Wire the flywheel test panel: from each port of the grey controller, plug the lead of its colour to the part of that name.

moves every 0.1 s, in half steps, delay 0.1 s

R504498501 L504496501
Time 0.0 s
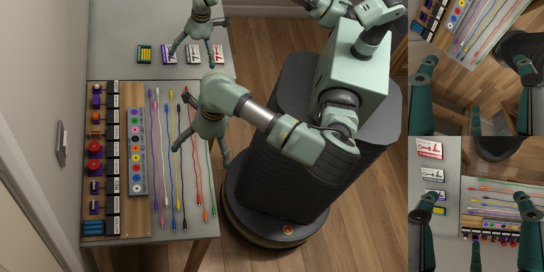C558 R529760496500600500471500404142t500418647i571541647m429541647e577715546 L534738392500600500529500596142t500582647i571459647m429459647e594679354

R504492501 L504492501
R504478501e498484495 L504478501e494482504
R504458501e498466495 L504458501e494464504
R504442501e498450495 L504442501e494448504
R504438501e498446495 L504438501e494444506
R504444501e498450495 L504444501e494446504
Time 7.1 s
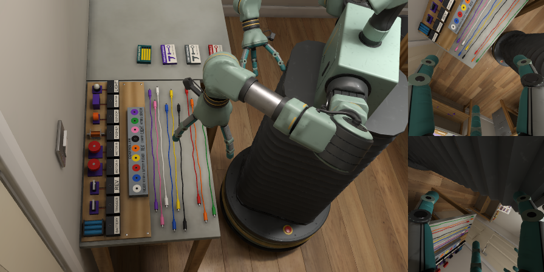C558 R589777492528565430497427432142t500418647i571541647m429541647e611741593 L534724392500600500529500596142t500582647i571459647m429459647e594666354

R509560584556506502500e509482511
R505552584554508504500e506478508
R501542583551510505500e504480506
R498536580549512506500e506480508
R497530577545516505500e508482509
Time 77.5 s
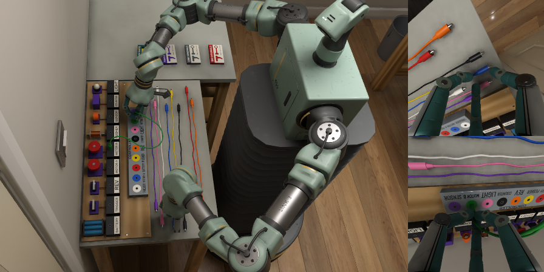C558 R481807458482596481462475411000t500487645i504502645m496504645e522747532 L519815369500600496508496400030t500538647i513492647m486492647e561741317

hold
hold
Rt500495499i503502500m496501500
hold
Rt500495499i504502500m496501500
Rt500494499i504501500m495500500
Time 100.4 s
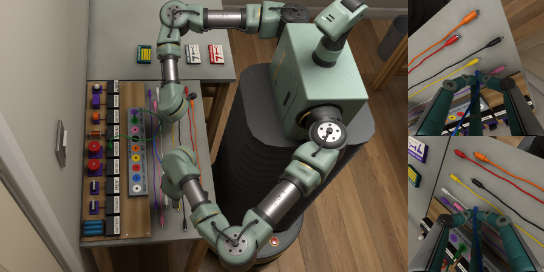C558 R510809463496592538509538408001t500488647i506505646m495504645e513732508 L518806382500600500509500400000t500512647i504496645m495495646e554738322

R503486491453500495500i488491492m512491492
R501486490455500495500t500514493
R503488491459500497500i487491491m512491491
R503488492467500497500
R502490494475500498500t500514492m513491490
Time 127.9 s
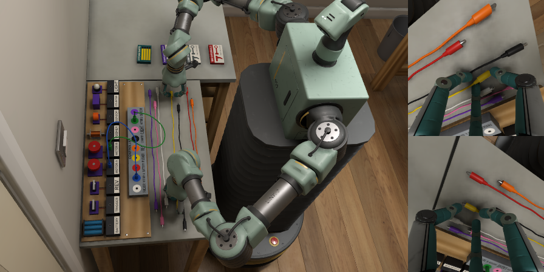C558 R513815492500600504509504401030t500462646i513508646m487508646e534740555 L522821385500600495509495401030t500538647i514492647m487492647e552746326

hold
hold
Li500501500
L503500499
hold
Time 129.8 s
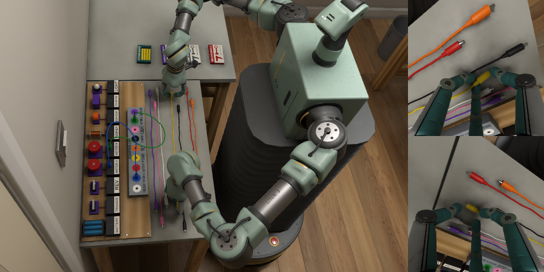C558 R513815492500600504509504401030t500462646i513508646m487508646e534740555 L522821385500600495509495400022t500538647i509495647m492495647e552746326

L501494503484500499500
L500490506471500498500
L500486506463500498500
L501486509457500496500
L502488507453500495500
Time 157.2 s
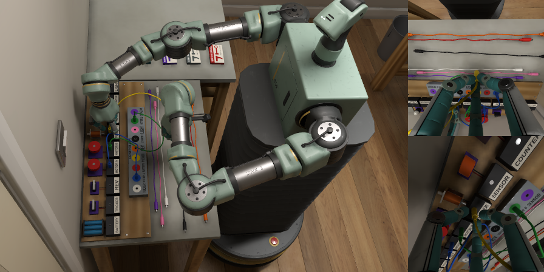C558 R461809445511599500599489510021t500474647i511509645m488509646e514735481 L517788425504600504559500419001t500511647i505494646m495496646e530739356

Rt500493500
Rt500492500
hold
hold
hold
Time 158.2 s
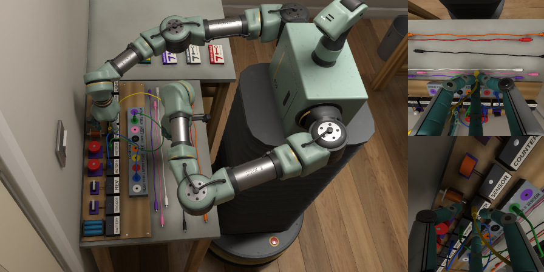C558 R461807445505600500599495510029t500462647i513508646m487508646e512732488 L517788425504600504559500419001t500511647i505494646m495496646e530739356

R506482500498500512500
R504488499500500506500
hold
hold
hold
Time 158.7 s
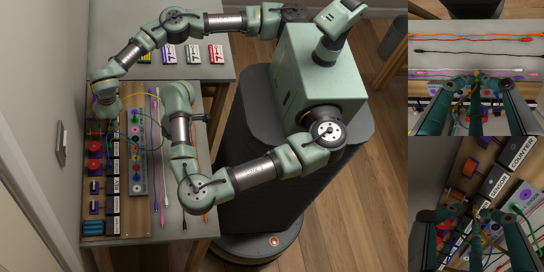C558 R461805445500600500599500510029t500462647i513508646m487508646e512730492 L517788425504600504559500419001t500511647i505494646m495496646e530739356

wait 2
Rt500504502i497497500m503497500
hold
Rt500504502i497498500m503497500
Rt500504502i496498500m504498500
Rt500505502i496498500
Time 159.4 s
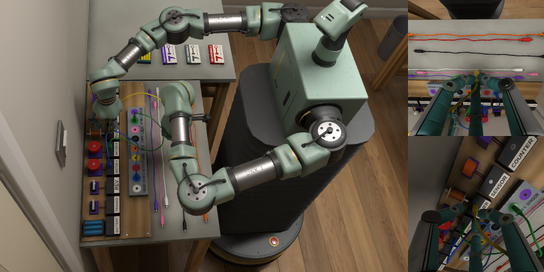C558 R461805445500600500599500510020t500467649i510506646m491505647e512730492 L517788425504600504559500419001t500511647i505494646m495496646e530739356

Rt500506501
Rt500509499
Rt500510498
Rt500510498
Rt500509498
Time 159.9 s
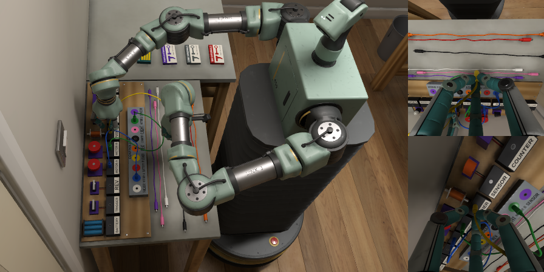C558 R461805445500600500599500510010t500479649i507504646m493504647e512730492 L517788425504600504559500419001t500511647i505494646m495496646e530739356

Rt500509498
Rt500507498
Rt500504499
hold
hold
R504498501
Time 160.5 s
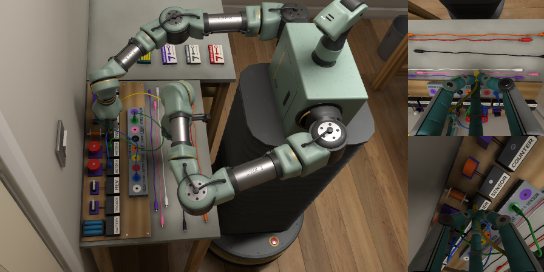C558 R461805445500600500599500510002t500489647i507504646m493504647e512730492 L517788425504600504559500419001t500511647i505494646m495496646e530739356

hold
R501498503
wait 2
R504498501
hold
Rt500505500i496498500m504497500
hold
R504500501t500506500i496497500m505497500
R504508501t500502499i494496499m502499499
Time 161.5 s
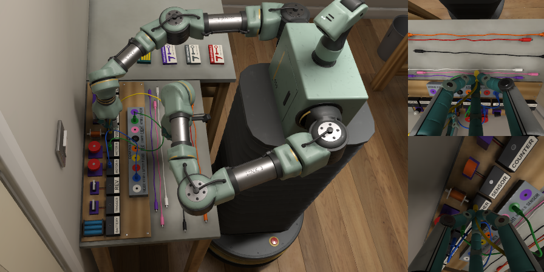C558 R461805445500600500599500510001t500491648i507504648m494504648e512730492 L517788425504600504559500419001t500511647i505494646m495496646e530739356

R504516501t500506497i494496497m506496497
R504524501t500512494i488493492m513492492
R504530501t500512495i489494493m512493493
R504534501t500510495i490494494m510494494
R505536504t500509496
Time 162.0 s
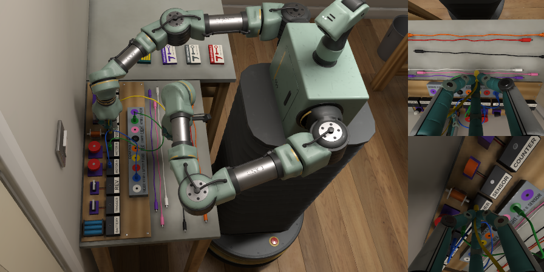C558 R460806444499600499599501510000t500492648i506505647m495504648e512731491 L517787425504600504559501419001t500511647i505494646m495496646e530739356

R505534504
R505528504
R505520504
R505518504
L499498502
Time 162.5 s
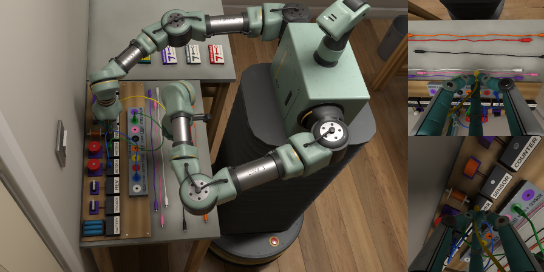C558 R460806444499600499599501510000t500493647i506505647m495505647e512731490 L517788425504600504559500419001t500511647i505494646m495496646e530740356

R507518504
hold
hold
hold
Rt500495499i504502500m496502500
hold
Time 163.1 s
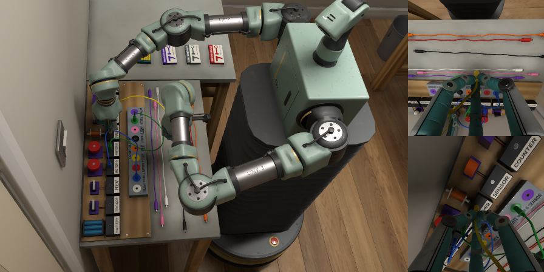C558 R460806445500600500599500510001t500491647i507505646m494505647e512731491 L517788425504600504559500419001t500511647i505494646m495496646e530739356

hold
Rt500495500i503503500m497502500
Rt500495500i503503500m497503500
Rt500495499i504502500m496502500
R504496501t500495500i504502500m496502500
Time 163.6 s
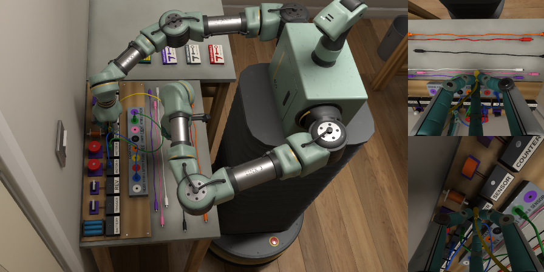C558 R461808445500600500599500510015t500483646i512509647m489509647e512732491 L517788425504600504559500419001t500511647i505494646m495496646e530739356

Rt500494500i504501500m496501500
Rt500493500i504501499m496501499
Rt500493500i504501500m496501500
Rt500492500i504501499m496501499
Rt500492500i504501499m496501499
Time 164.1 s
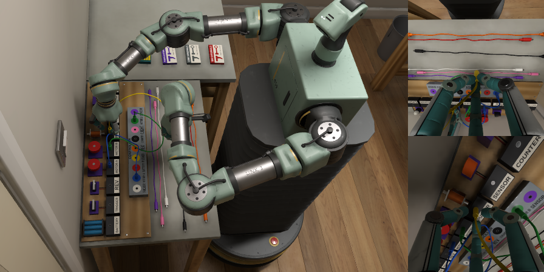C558 R460808445500600500599500510030t500472646i518511646m484510646e512732491 L517788425504600504559500419001t500511647i505494646m495496646e530739356

Rt500491500i504502499m496502499
Rt500492500i505503500m495502500
R504492501i506503501m494503501
R502488501i506503501m494503501
R502484501i506503501m494503501
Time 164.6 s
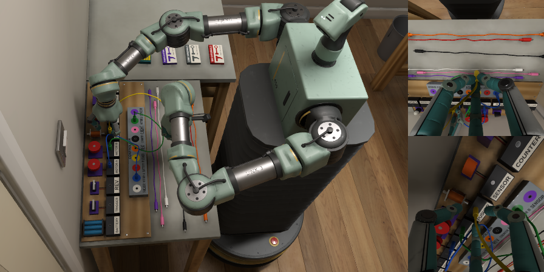C558 R460808445500600500599500510046t500462646i525514646m477513646e512732491 L517788425504600504559500419001t500511647i505494646m495496646e530739356

R502484501i506503501m494503501
R502484501i506503500m494503500
R501484503i506503500m495503500
R501484503i505503500m495504500
R502484501i504503500m494504500
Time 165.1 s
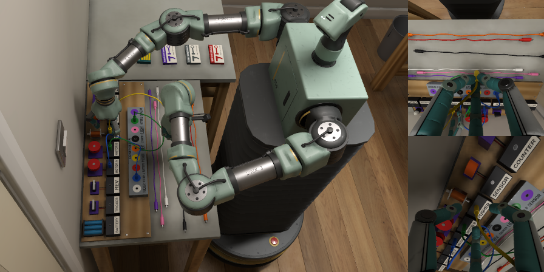C558 R460805445500600500599500510058t500462646i533519647m469518647e512730491 L517788425504600504559500419001t500511647i505494646m495496646e530739356

R502484501m495503500
R502484501
R502484501
R502484501
R502484501
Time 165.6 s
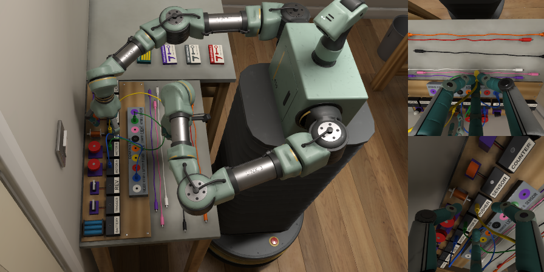C558 R459802445500600500599500510064t500462646i535521647m465521646e512728491 L517788425504600504559500419001t500511647i505494646m495496646e530739356

R502484501
R502484501
R502484501
R501484503
R501484503
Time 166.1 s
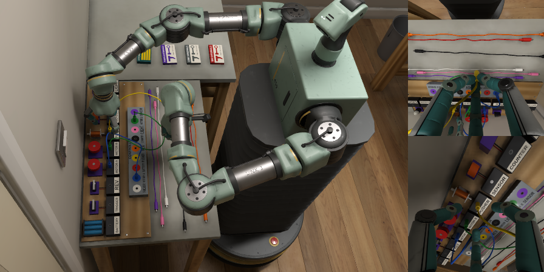C558 R459799444500600500599500510064t500462646i535521647m465521646e512726491 L517788425504600504559500419001t500511647i505494646m495496646e530739356

R501486503
R502486501
R502484501
R502484501
R502484501
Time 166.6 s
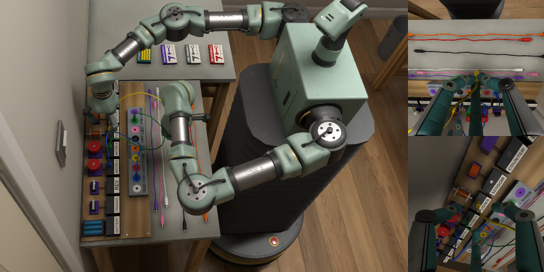C558 R458796444500600500599500510064t500462646i535521647m465521646e512725490 L517788425504600504559500419001t500511647i505494646m495496646e530739356

R502484501
R502484501
R502484501
hold
hold
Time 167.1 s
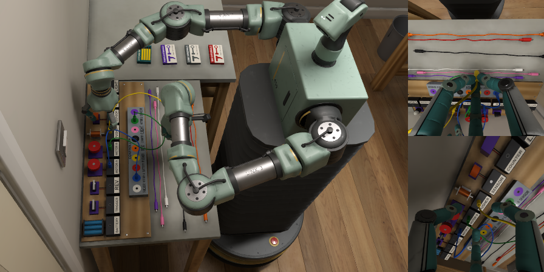C558 R458793444500600500599500510064t500462646i535521647m465521646e512723490 L517788425504600504559500419001t500511647i505494646m495496646e530739356

hold
R506484502499500502500t500494500i503501500m497501500
R506468502501500504500t500489500i507504500m493504500
R505438504499500508500
R506412502499500510500
R504388501498500512500
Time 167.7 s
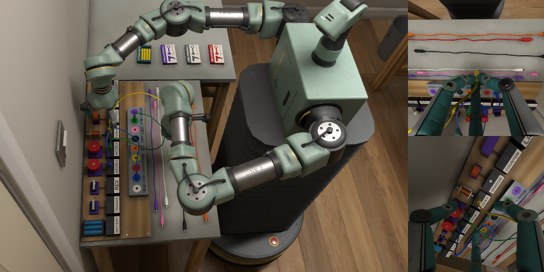C558 R458787445497600500599503510079t500452646i541524647m459524647e511717494 L517788425504600504559500419001t500511647i505494646m495496646e530739356

R506376502499502515500
R509376503499504515500
R518386508498508512500
R531412515498516506500
R545440522498524499500e510472539
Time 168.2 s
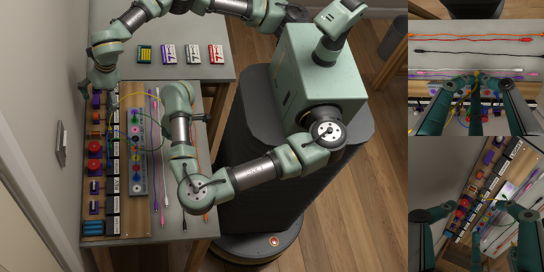C558 R459761445487599499599513507081t500451646i542524647m458524646e514701501 L517788425504600504559500419001t500511647i505494646m495496646e530739356

R559468531498534493500
R570486537497540490500
R574494538498542489500
R577496539498544489500
R577498539499544489500
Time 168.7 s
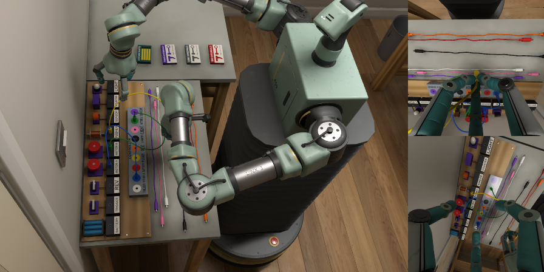C558 R475756453492600500597508476081t500451646i542524647m458524646e516698514 L517788425504600504559500419001t500511647i505494646m495496646e530739356

R577498539501544492500
R576500539501544492500 L498498499
R576504537501544492500 L492498497
R577518539501546492500 L474500495498500499500
R577534539502544494500 L452502492
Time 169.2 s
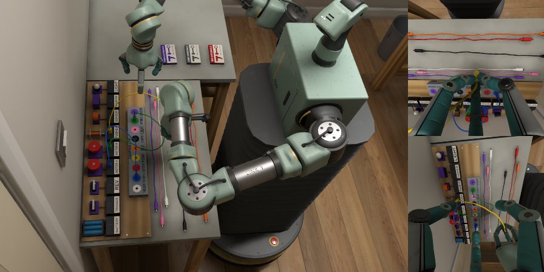C558 R490757461498600502585503448081t500451646i542524647m458524646e519700526 L516788425504600504559500419001t500511647i505494646m495496646e530739356

R576558539501544498500 L424506489
R576578537502544501500 L403510486
R576592537502544501500 L393516485
R576596537502544501500 L395522485t500487494i488510492m513508492
R576598537500544500500 L413526487t500486493i486511490m514509491
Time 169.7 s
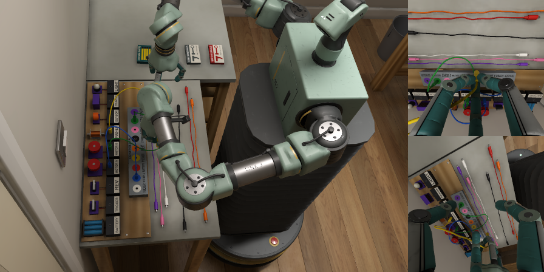C558 R508774470499600503560503420081t500451646i542524647m458524646e521714537 L494791422505600503559499419001t500511647i505495646m495496646e528737361

R576600537500544500500 L434526490t500484492i484511489m516510489
R576600537503544499500 L458522492
R576600537503544499500 L477516494t500486493i487510491m513508491
R574598536502542501500 L491508497t500489494i489509492m511507493
R571598535502540501500
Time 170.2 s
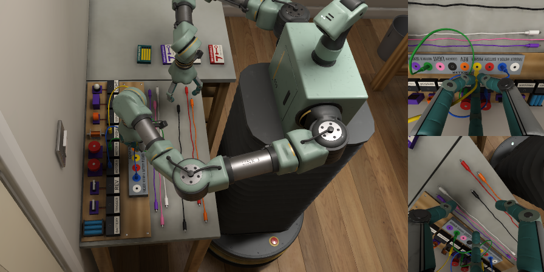C558 R524797479501600504530504405081t500451646i542524647m458524646e526732546 L484796421505600503559499419000t500511647i505494647m495496646e527738365

R560590529502534501500
R548578521501526503500 L502498501t500488494
R530558512499516502500
R515538505499508502500
R506518502
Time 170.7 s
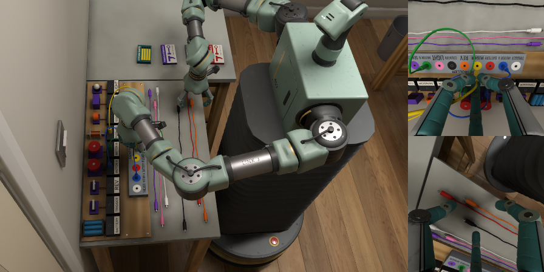C558 R534813483500600504513504401081t500451646i542524647m458524646e532745550 L484796421505600503559499419001t500511647i505495647m495496646e527738365

R503506499
hold
hold
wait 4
R501496496
hold
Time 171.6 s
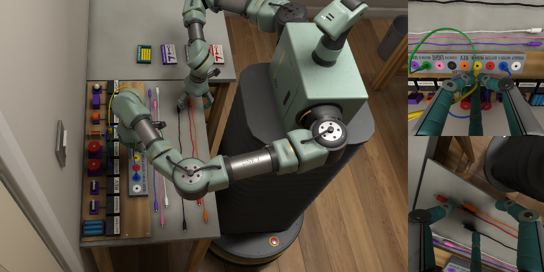C558 R534815483500600504512504401081t500451646i542524647m458524646e532746550 L484796421505600503559499419001t500511647i505495647m495496646e527738365

R501498496
hold
hold
hold
Rt500509501i494497501m505497501
Ri497498502m503498502
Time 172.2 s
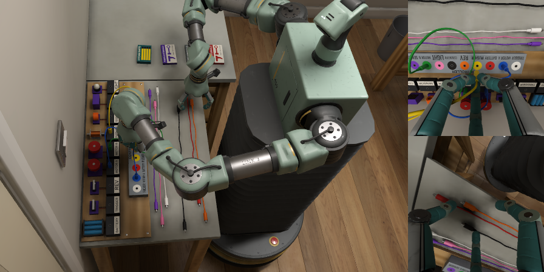C558 R534815483500600504512504401078t500453646i541524647m459524647e532746549 L484796421505600503559499419001t500511647i505495647m495496646e527738365

Rt500509500i497498502m503498502
Ri497498502m503498502
Ri495497501m504498501
Ri495497501m505497501
Ri494497500m506497500
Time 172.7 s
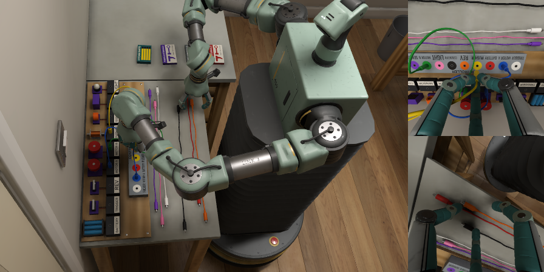C558 R534815483500600504512504401062t500462647i534520650m465520649e532746549 L484796421505600503559499419001t500511647i505495647m495496646e527738365

Ri494496500m506497500
Ri494496500m506496500
Ri494496499m506496499
Ri493497499m506496499
Ri494497499m506497499
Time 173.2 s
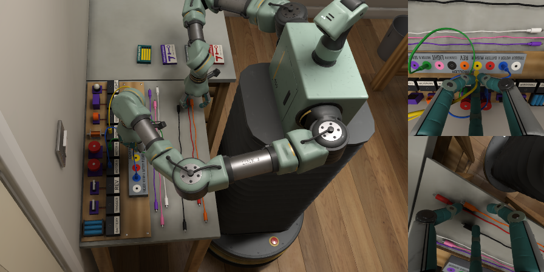C558 R534815483500600504512504401050t500462647i526515649m473515649e532746549 L484796421505600503559499419001t500511647i505495647m495496646e527738365

Ri494497499m505497500
Ri494497499m505497499 L503500497
Ri494497499m505497499 L503508497
Ri495497499m506497499 L503518497497500501500
Ri495496499m505497499 L503530499
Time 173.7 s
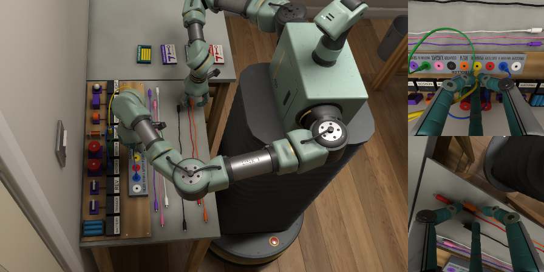C558 R534815483500600504512504401036t500462647i517510647m482510648e532746549 L484798421504600502559499419001t500511647i505495647m495496646e527739365

Ri496497499m505497499 L503536499495502502500
Rm504498499 L503534499
L503526499
L503518499
L503514499
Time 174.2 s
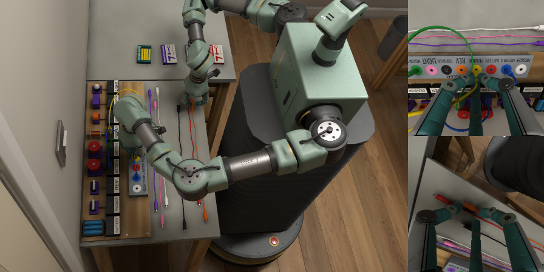C558 R534815483500600504512504401030t500462646i514508647m486508647e532746549 L484805421504600500558498419001t500511647i505495647m495496646e527743367

L503514499
L503516499
L503520497i488509492
L503522497t500486493i487510491m513508491
L503524497t500485492i485511489m514509490
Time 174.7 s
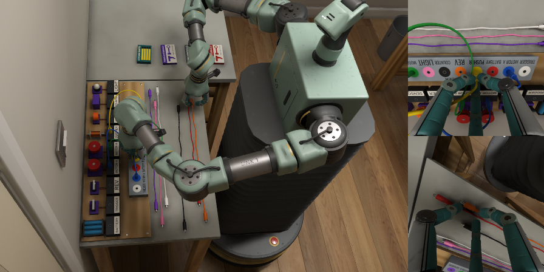C558 R534815483500600504512504401030t500462646i514508647m486508646e532746549 L484808421503600500558498419000t500511647i505495646m496496646e528745367

L503522499t500484492i484511489m515510490
L505520498
L505516498
L505510498
L505506498
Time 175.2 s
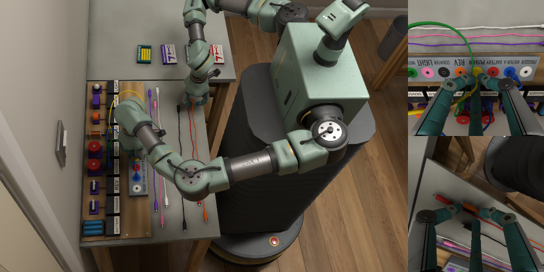C558 R534815483500600504512504401030t500462646i514508647m486508646e532746549 L484808421503600500558498419000t500511647i506495646m496497646e528745367

L505504498
hold
hold
Lt500504499i504498500m496498500
hold
Lt500505499
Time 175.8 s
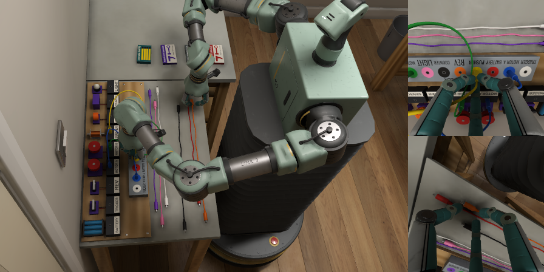C558 R534815483500600504512504401030t500462646i514508647m486508646e532746549 L484808421503600500558498419003t500513647i506494646m494496646e528745367

Lt500505499i504499500m496498500
Lt500505499i504499500m495498501
Lt500505499i504499500m494497502
Lt500507500i503498500m492496503
Lt500509501i501499501m496498502
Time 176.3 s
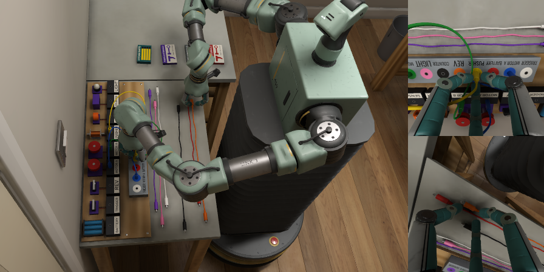C558 R534815483500600504512504401030t500462646i514508647m486508646e532746549 L484809421504600500558498419016t500521645i512492646m489493646e528745367

Lt500509501i501500500m499499500
Lt500509501i500501500m501501499
Lt500509500i500501500
Lt500507500
hold
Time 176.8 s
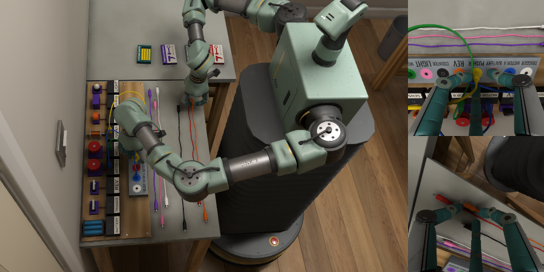C558 R534815483500600504512504401030t500462646i514508647m486508646e532746549 L484809421504600500558498419028t500535646i513492646m487492647e528745367

hold
L503494497
L504490495
L506486494
L506486494
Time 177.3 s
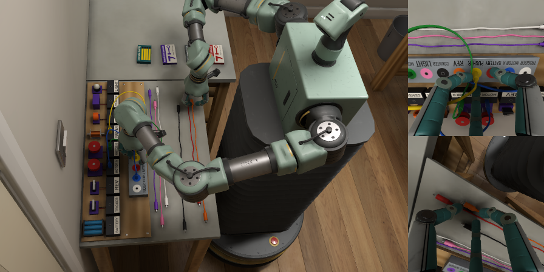C558 R534815483500600504512504401030t500462646i514508647m486508646e532746549 L484808420504600500558498419029t500537646i513492647m487492647e528745366

L506484494
L506484494
L506484496
L506486496
L506486494
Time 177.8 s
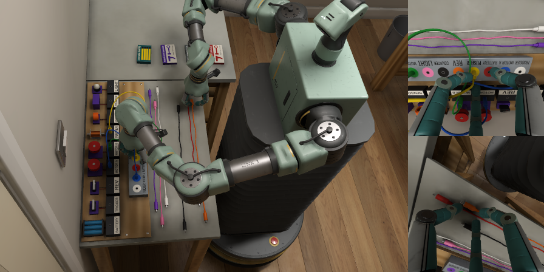C558 R534815483500600504512504401030t500462646i514508647m486508646e532746549 L485805419504600500558498419029t500537646i513492647m487492647e528743365

L506486494
L506486494
L504486493
L504486493
L506484494501500503500
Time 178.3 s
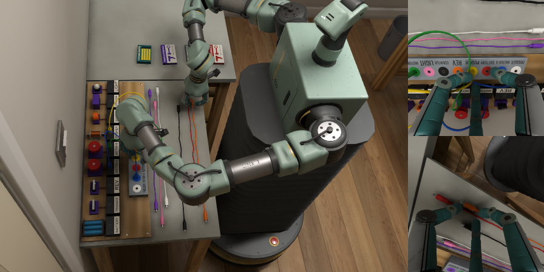C558 R534815483500600504512504401030t500462646i514508647m486508646e532746549 L486802418504600500558498419029t500537646i513492647m486492647e528741363

L506484494
L506484494
L506486494
L506486494
L506486494
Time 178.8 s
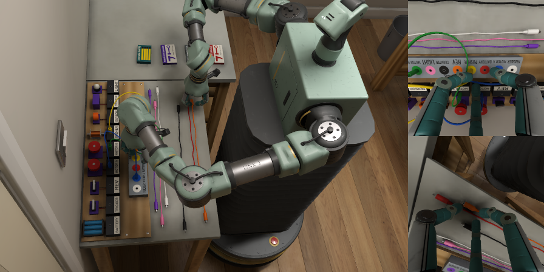C558 R534815483500600504512504401030t500462646i514508647m486508646e532746549 L487800417502600501558499419029t500537646i513492647m486492647e529740361

L506486494
L506486494
L506486494
L506484496
L506484496
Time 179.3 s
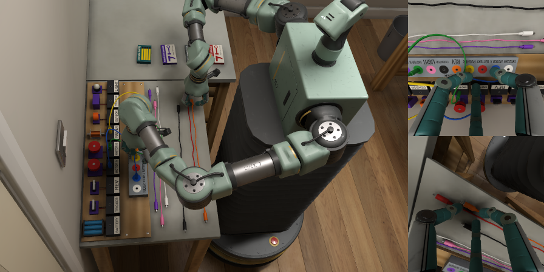C558 R534815483500600505512504401030t500462646i514508647m486508646e532746549 L488797416503600501558499419029t500537646i513492647m486492647e529738359

L506484494
L506486494499500502500
L506486494
L506486494
hold
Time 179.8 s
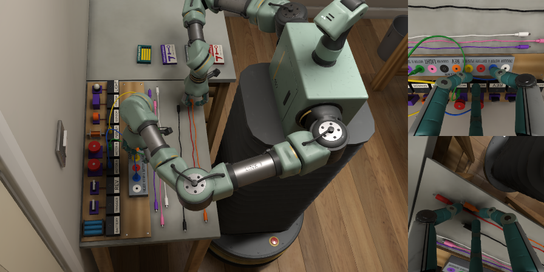C558 R534815483500600504512504401030t500462646i514508647m486508646e532746549 L488794415502600500558499419029t500537646i513492647m486492647e529737358

hold
L503496499
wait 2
L516496501
L533494503
L564490505
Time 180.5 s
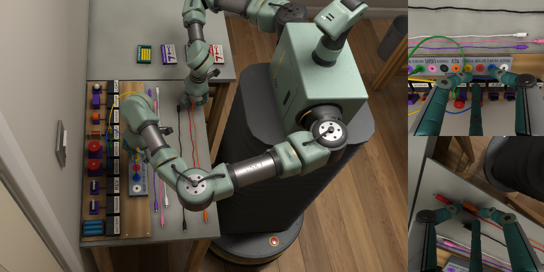C558 R534815483500600504512504401030t500462646i514508647m486508646e532746549 L490794415502600500558499419029t500537646i513492647m486492647e529736357

L588486507
L610484506
L618486500500504500500
L615496480498510499500
L605512458499518497500
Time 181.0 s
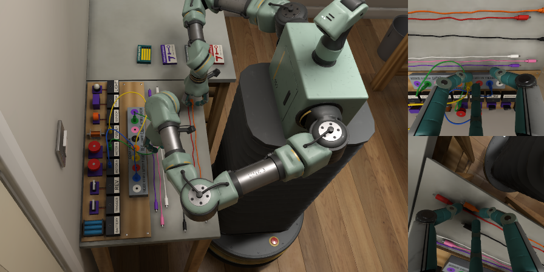C558 R534815483500600504512504401030t500462646i514508647m486508646e532746549 L510791416501600500557500418029t500537646i513492647m486492647e533738348

L591528432499526497500
L583540412499534496500
L576546401498538495500
L575548399498538495500
L573548398497538497500
